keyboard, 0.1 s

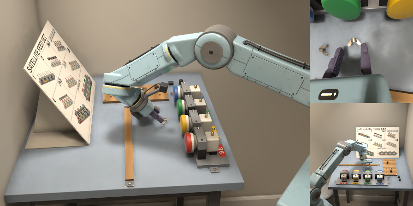R 11 663 1065, 65 73 19, 28 1 -96, 40. Base. Camera 692, 0 49 87, 100 1 0

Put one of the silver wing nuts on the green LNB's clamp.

> d3 f4 w1
